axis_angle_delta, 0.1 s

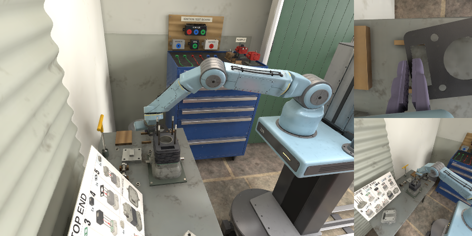R 697 -281 54, 11 -54 -84, -98 -20 -1, 6. Camera 746 663 691, -18 -84 -51, -98 18 5

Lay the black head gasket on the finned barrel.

position: 0.1 0.1 5.0; rotation: 0.00 0.07 1.00 6.8; gripper: 0.0
